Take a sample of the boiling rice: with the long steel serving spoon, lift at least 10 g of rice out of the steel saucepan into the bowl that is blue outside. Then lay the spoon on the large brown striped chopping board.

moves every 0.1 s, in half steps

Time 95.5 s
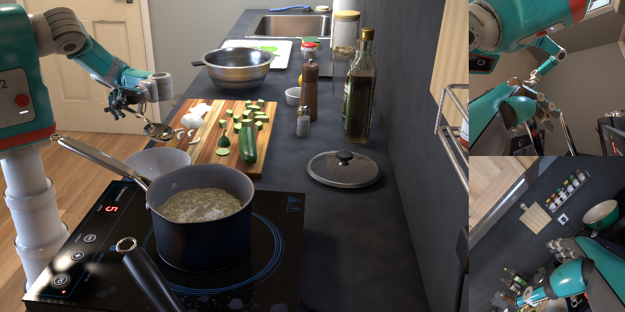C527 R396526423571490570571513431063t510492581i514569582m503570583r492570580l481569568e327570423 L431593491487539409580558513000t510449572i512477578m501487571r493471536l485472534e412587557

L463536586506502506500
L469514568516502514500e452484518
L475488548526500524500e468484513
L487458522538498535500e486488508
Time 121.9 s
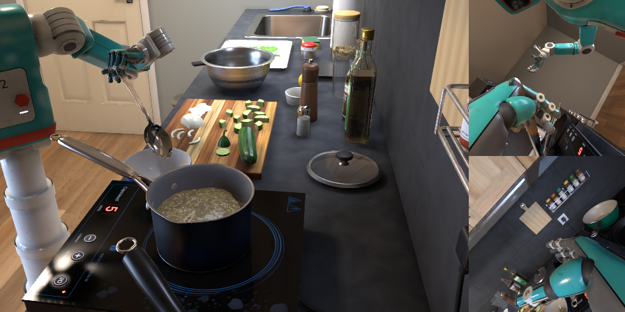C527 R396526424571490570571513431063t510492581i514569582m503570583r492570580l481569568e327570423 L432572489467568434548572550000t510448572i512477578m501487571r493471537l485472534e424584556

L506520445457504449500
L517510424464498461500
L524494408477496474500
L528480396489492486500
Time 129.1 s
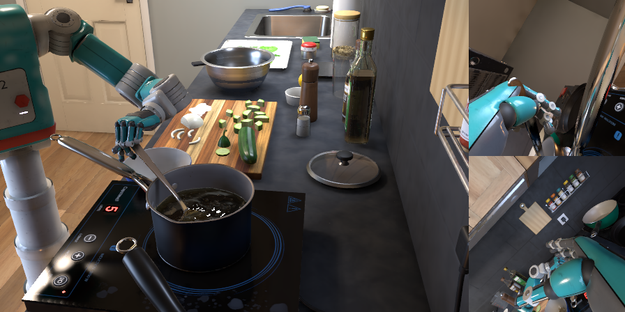C527 R396526423571489570571513431063t510492581i514569582m503570583r492570580l481569568e327570423 L452581418480573435541566563000t509448571i514475579m501487570r493471537l485472534e446578498

L479490557491510489500t507491493m500497503
L480470545504508502500t507489491i493511491m500499502
L486450527519506519500t506488489i495509493
L492442514526506527500
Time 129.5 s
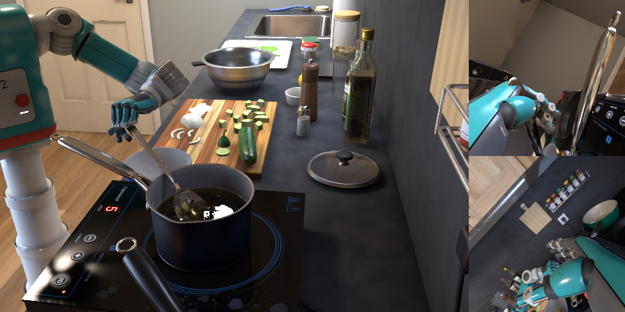C527 R396526423571490570571513431063t510492581i514569582m503570583r492570580l481569568e327570423 L449575427475574438543566562000t510449573i512477578m501487571r493471537l485472534e449577505

L498446508527504528500t507487488
L509458495528502530500i494510492m500499500
L519472481527502528500t507488489
L521488478520500521500
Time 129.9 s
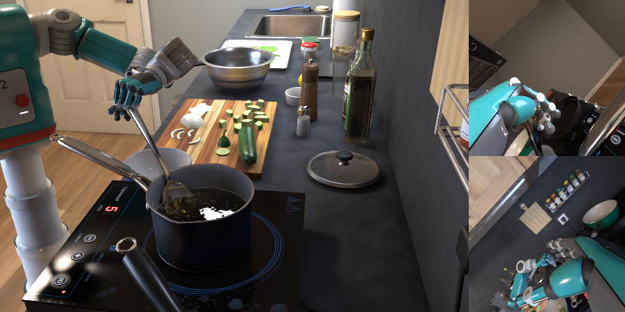C527 R396526423571490570571513431063t510492581i514569582m503570583r492570580l481569568e327570423 L451566426457578455530560574000t509449572i512477578m501487570r493471537l485472534e451569498

L516502483512500512500
L504518500497500495500
L494530513482500483500
L495534515480500479500
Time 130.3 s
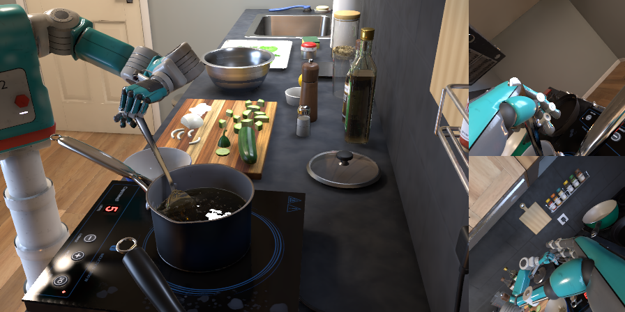C527 R396526423571489570571513431063t510492581i514569582m503570583r492570580l481569568e327570423 L453570424457578454531560574000t510448572i512477578m501487570r493471537l485472534e450569497

L501532509481500481500
L506532499482500483500t506488489
L510530494483500484500
L512526493487500487500
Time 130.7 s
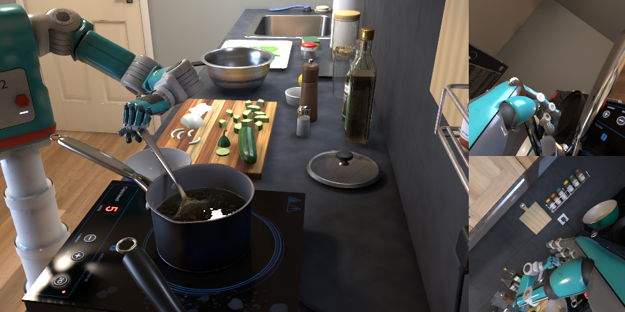C527 R396526423571490570571513431063t510492581i514569582m503570583r492570580l481569568e327570423 L454577424468576444540565565000t510448572i512477578m501487570r493471537l485472534e449574498

L513524494488498488500
L511524495488500488500
L510524496488500488500
L507526496488500488500
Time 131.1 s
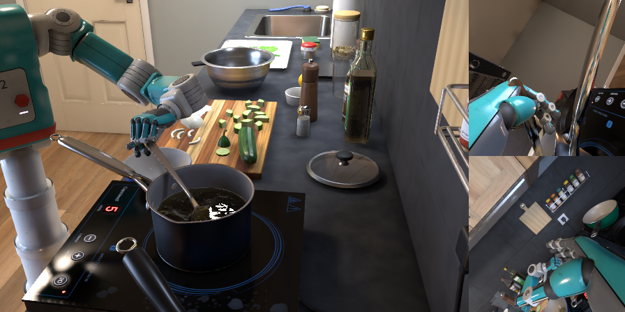C527 R396526423571489570571513431063t510492581i514569582m503570583r492570580l481569568e327570423 L458582422475573437545567559000t510448572i512478578m501487570r493471537l485472534e447576496

L505526497488500488500
L502518499489500490500
L499508503493500493500
L497504507495500496500
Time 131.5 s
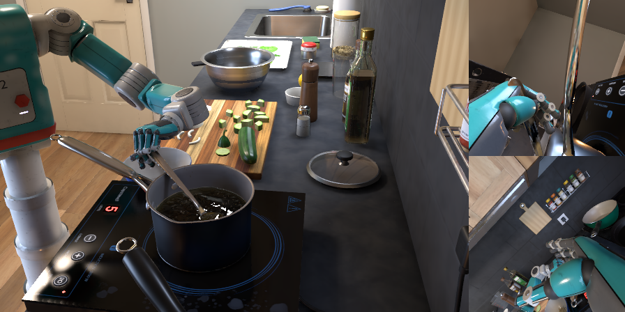C527 R396526423571489570571513431063t510492581i514569582m503570583r492570580l481569568e327570423 L459586421480570431551567554000t510448572i512478578m501487570r493471537l485472534e446577495

L495500508495500496500
L494498509493498493500
L492498510492498491500
L490500511492500491500
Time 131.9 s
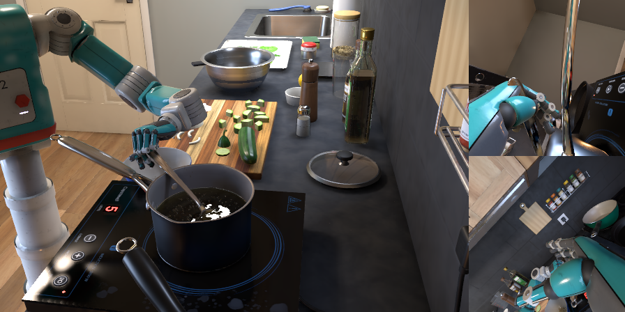C527 R396526423571489570571513431063t510492581i514569582m503570583r492570580l481569568e327570423 L458587422484568428553567551000t510448572i512478578m501487570r493471537l485472534e445580498

L490502511489500490500
L492504510488500488500
L491504508488500488500
L491502508488500488500
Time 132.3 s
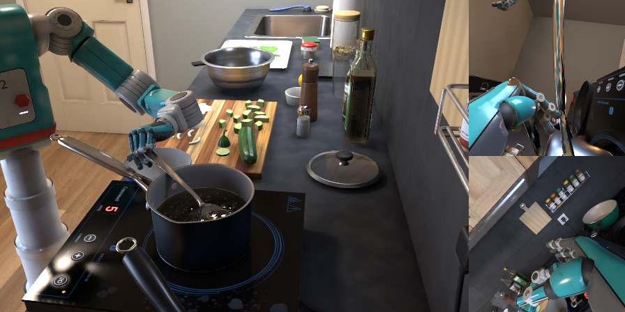C527 R396526423571490570571513431063t510492581i514569582m503570583r492570580l481569568e327570423 L457588423489563423559567546000t510448572i512478577m501487570r493471537l485472534e444583500

L492502510488500488500e500504507
L494502509489500490500
L495502508491500489500
L494498506491500489500
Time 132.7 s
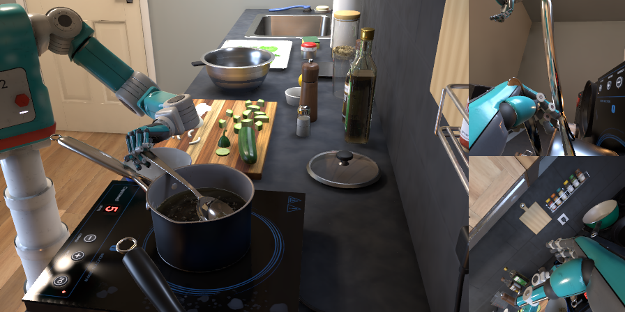C527 R396526423571490570571513431063t510492581i514569582m503570583r492570580l481569568e327570423 L456588424494557418564565541000t510448572i512478577m501487570r493471537l485472534e444585503

L493494507492500491500
L491482508i495509493
L488472512496500498500
L484470517
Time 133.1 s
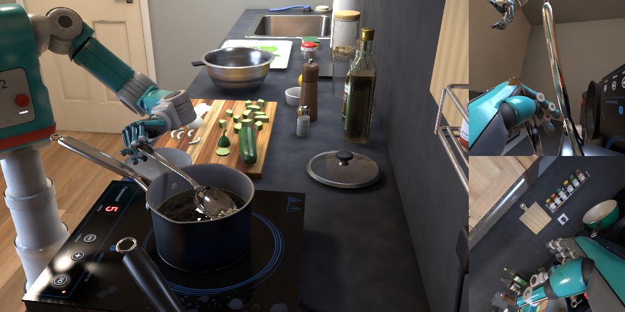C527 R396526423571489570571513431063t510492581i514569582m503570583r492570580l481569568e327570423 L454585425496554416566564538000t510448572i512477578m501487570r493471537l485472534e444585505

L482472520i494510492
L479472522499502498500
L479474522498502497500
L481480519495500496500
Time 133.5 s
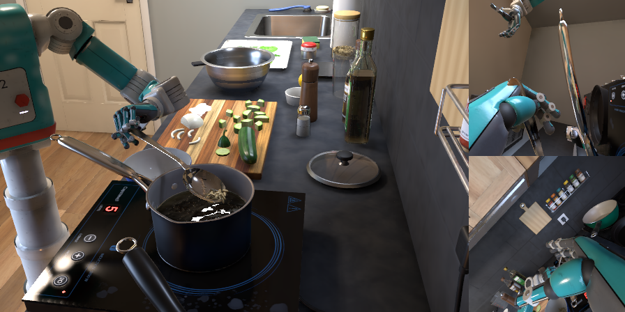C527 R396526423571490570571513431063t510492581i514569582m503570583r492570580l481569568e327570423 L451580429496554416567564537000t510448572i512477578m501487570r493471537l485472534e445585510

L486488516495500496500
L487500513492500491500
L488510512487500487500
L488514512484500486500
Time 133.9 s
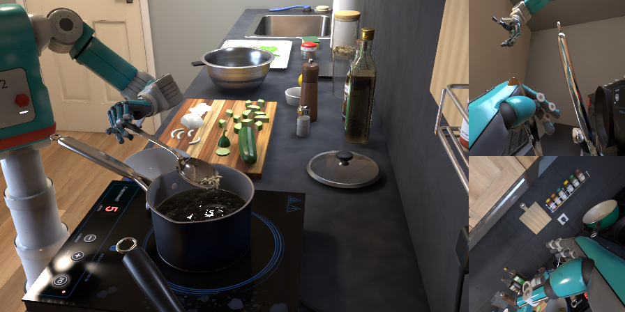C527 R396526423571490570571513431063t510492581i514569582m503570583r492570580l481569568e327570423 L448579432499548413571562534000t510448572i512477578m501487570r493471537l485472534e443587514

L492514510484500486500
L494508506
L497502502497500495500
hold
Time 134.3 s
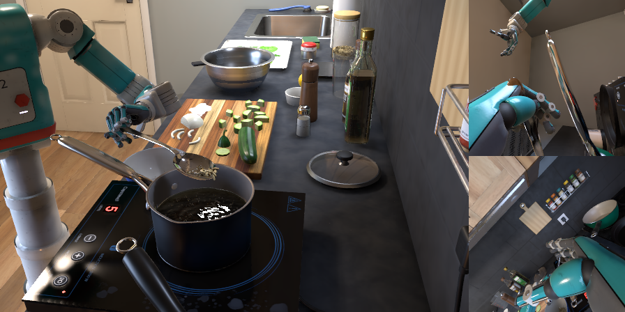C527 R396526423571490570571513431063t510492581i514569582m503570583r492570580l481569568e327570423 L447581433502542409575559529000t510448572i512478578m501487570r493471537l485472534e441590515

hold
L498498504
hold
hold
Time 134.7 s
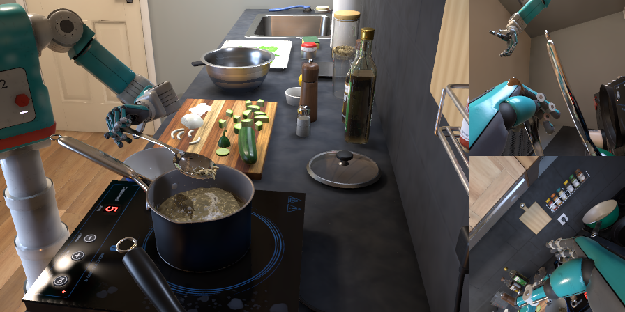C527 R396526423571489570571513431063t510492581i514569582m503570583r492570580l481569568e327570423 L447581433502542409575559529000t510448572i512478578m501487570r493471537l485472534e441590515

hold
hold
hold
hold
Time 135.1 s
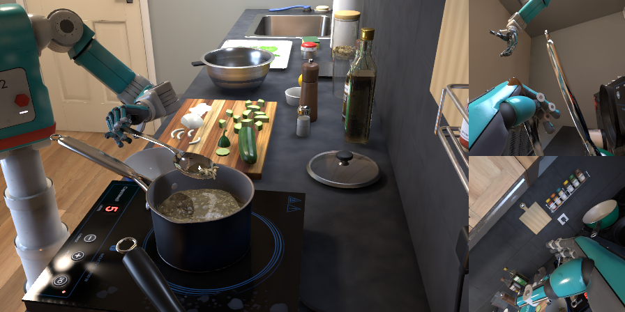C527 R396526423571490570571513431063t510492581i514569582m503570583r492570580l481569568e327570423 L447581433502542409575559529000t510448572i512478578m501487570r493471537l485472534e441590515

hold
hold
hold
hold
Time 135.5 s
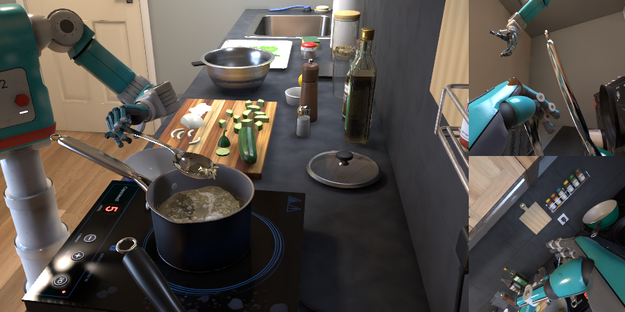C527 R396526423571490570571513431063t510492581i514569582m503570583r492570580l481569568e327570423 L447581433502542409575559529000t510448572i512478577m501487570r493471537l485472534e441590515

hold
hold
hold
hold
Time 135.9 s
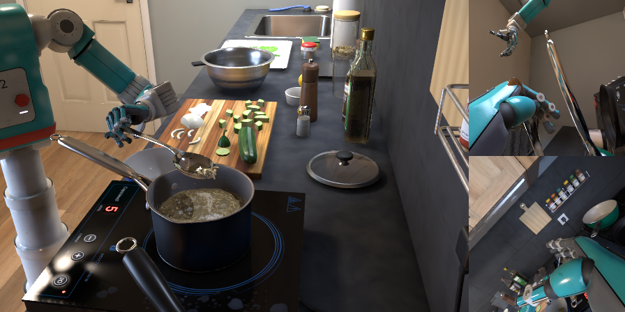C527 R396526423571490570571513431063t510492581i514569582m503570583r492570580l481569568e327570423 L447581433502542409575559529000t510448572i512478577m501487570r493471537l485472534e441590515

Li495509493
hold
hold
Li494510492
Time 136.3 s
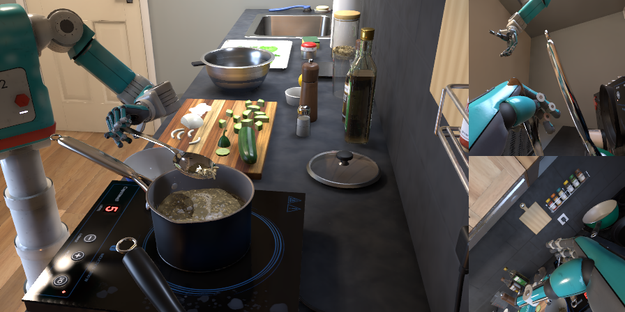C527 R396526423571490570571513431063t510492581i514569582m503570583r492570580l481569568e327570423 L447581433502542409575559529000t510448572i512477578m501487570r493471537l485472534e441590515

hold
hold
hold
hold
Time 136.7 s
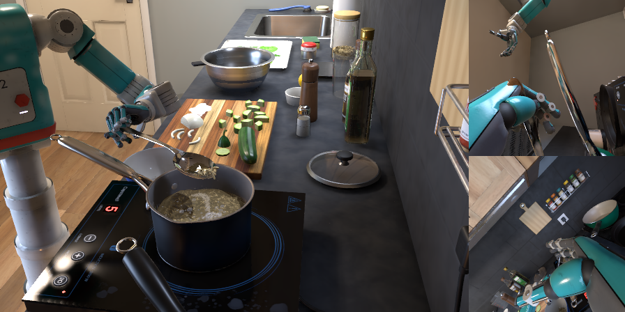C527 R396526423571490570571513431063t510492581i514569582m503570583r492570580l481569568e327570423 L447581433502542409575559529000t510448572i512477578m501487570r493471537l485472534e441590515

hold
hold
hold
hold
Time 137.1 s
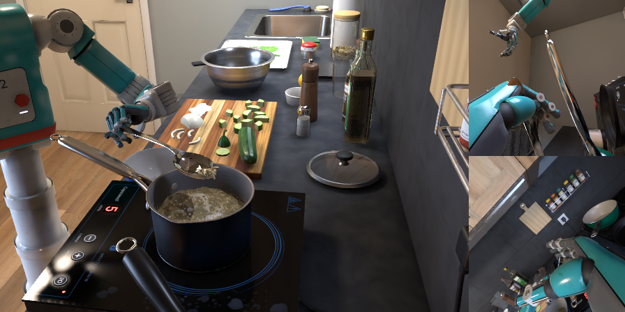C527 R396526423571490570571513431063t510492581i514569582m503570583r492570580l481569568e327570423 L447581433502542409575559529000t510448572i512477578m501487570r493471537l485472534e441590515

hold
hold
hold
hold
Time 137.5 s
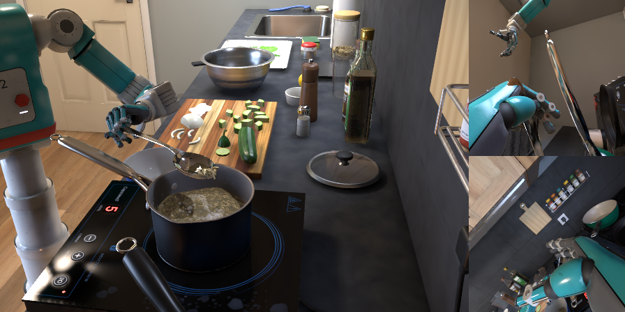C527 R396526423571490570571513431063t510492581i514569582m503570583r492570580l481569568e327570423 L447581433502542409575559529000t510448572i512478578m501487570r493471537l485472534e441590515

hold
hold
hold
L498500513495502496500
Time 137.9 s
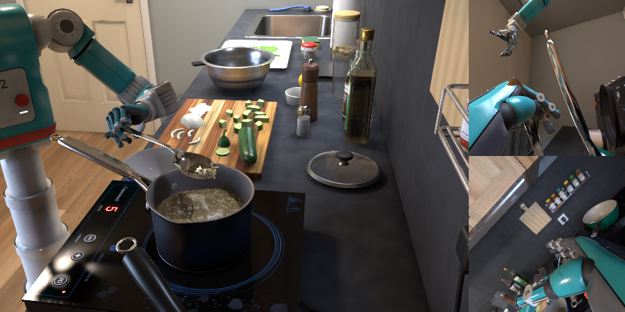C527 R396526423571490570571513431063t510492581i514569582m503570583r492570580l481569568e327570423 L447581433502542409575559529000t510448572i512478578m501487570r493471537l485472534e441590515

L497502523491504494500
L496504540489506490500
L493504558488508488500
L486502577492510491500
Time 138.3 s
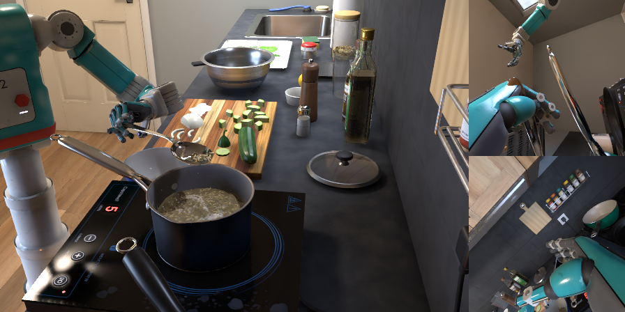C527 R396526423571489570571513431063t510492581i514569582m503570583r492570580l481569568e327570423 L447582441501536407580556522000t510448572i512478578m501487570r493471537l485472534e439592521

L477500589497510495500e485498572
L471500595500510500500e479494581
L471504598501508502500e468492578
L468512597502508503500
